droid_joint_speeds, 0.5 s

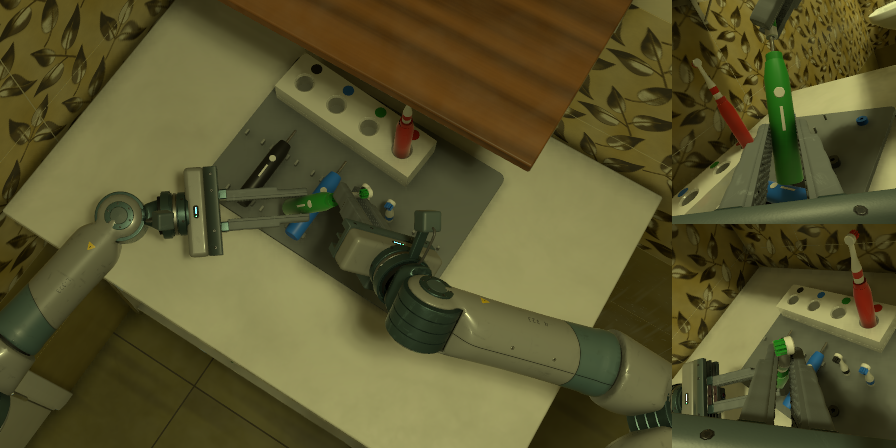R joints 70 49 -64 130 40 -73 -83, 665 -156 1038, 77 30 -55, -6 -84 -54, 12. L joints 50 22 -54 78 -54 44 -93, 693 -85 932, 10 -99 -8, -95 -7 -31, 26. Torso joints 664. Base. Camera 234 -137 2109, 34 0 -94, -1 -100 0

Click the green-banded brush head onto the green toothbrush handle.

[-0.02, -0.02, -0.01, -0.01, -0.04, 0.00, 0.01, 1.00, 0.00, 0.00, 0.00, 0.00, 0.00, 0.00, 0.00, 1.00, 0.000, 0.000, 0.000, 0.000]
